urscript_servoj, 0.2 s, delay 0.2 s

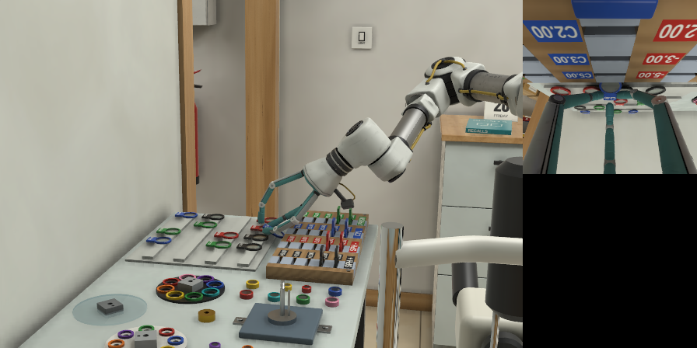R joints 100 55 -121 128 23 -63 36, 662 -174 39, 73 4 -68, 29 88 37, 20, tips 0 -18 200, 16 10 200, -10 6 198. Torso joints 290. Base. Camera 244 1353 542, 26 -93 -24, -96 -27 0
servoj([1.7478, 0.9515, -2.1048, 2.2387, 0.4069, -1.0919, 0.6256])
rq_move(226)
set_thumb([0.000, -0.018, 0.200])
set_index([0.016, 0.010, 0.200])
set_middle([-0.010, 0.006, 0.198])
set_torso([0.290])
set_base([0.000, 0.000, 0.0000])

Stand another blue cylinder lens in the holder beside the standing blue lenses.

servoj([1.8805, 0.9341, -2.0856, 2.2561, 0.7517, -1.1103, 0.4895])
rq_move(247)
set_thumb([0.000, -0.015, 0.199])
set_index([0.011, 0.004, 0.198])
set_middle([-0.012, 0.007, 0.198])
